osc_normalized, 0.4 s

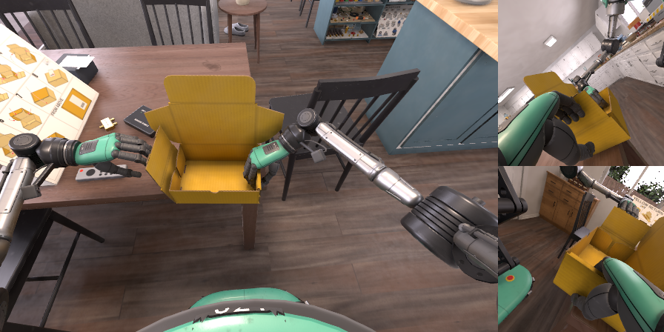R 436 -60 767, -24 17 -96, -11 97 20, 2, tips 19 40 123, 18 58 125, 5 56 124, -12 54 120, -28 54 109. L 446 235 859, 4 -64 -77, -4 77 -64, 45, tips 15 -17 124, 21 -77 126, 4 -77 126, -12 -79 122, -27 -81 110. Base. Head -4 50. Camera 111 -5 1324, 57 -5 -82, -7 -100 1

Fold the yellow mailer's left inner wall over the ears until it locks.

[0.000, 0.000, 0.000, 0.000, 0.000, 0.000, 0.99, 0.000, 0.000, 0.000, 0.000, 0.000, 0.000, 0.000, 0.000, 0.000, 0.000, 0.000, 0.000, 0.000, 0.000, 0.000, 0.024, -0.305, 0.039, 0.373, 0.008, -0.162, -0.01, 0.000, 0.000, 0.000, 0.000, -0.006, -0.002, -0.003, -0.008, 0.001, 0.000, 0.000, 0.000, 0.000, 0.000, 0.000, 0.000, 0.000, 0.000, 0.000, 0.000]
